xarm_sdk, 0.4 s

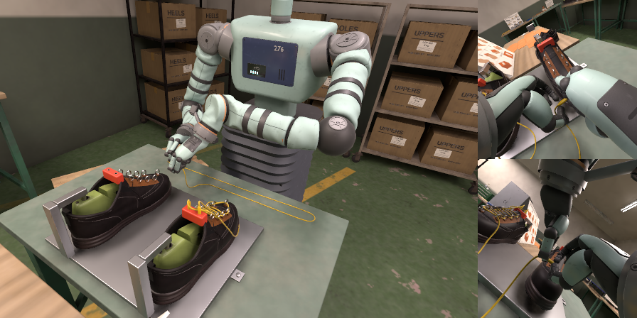R 463 -95 93, 70 22 -68, 68 9 72, 0, tips 15 31 91, 16 44 92, 6 37 55. L 457 -75 85, -6 -35 -94, -100 1 6, 6, tips 15 -26 90, 15 -53 92, 5 -37 62. Base. Camera 927 361 491, -76 -41 -50, -50 86 6
right.set_servo_cartesian([463.0, -94.5, 93.1, 133.4, -4.7, 102.7])
right.set_gripper_position(0)
right.move_thumb(14.9, 30.7, 90.7)
right.move_index(15.9, 43.5, 91.7)
right.move_middle(5.8, 37.5, 54.8)
left.set_servo_cartesian([457.3, -74.6, 85.4, 176.5, -20.4, -89.2])
left.set_gripper_position(66)
left.move_thumb(14.5, -26.0, 90.3)
left.move_index(14.7, -53.0, 91.8)
left.move_middle(4.9, -36.7, 61.8)
base.move(0.0, 0.0, 0.0)

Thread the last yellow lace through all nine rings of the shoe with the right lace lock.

right.move_thumb(15.2, 33.8, 89.3)
right.move_index(16.8, 40.1, 90.1)
right.move_middle(5.8, 37.5, 54.4)
left.set_servo_cartesian([457.3, -74.9, 85.8, 176.6, -20.4, -89.2])
left.set_gripper_position(0)
left.move_thumb(14.6, -30.6, 90.3)
left.move_index(15.7, -45.0, 92.0)
left.move_middle(4.8, -36.9, 62.1)
base.move(-0.1, 0.1, 0.0)
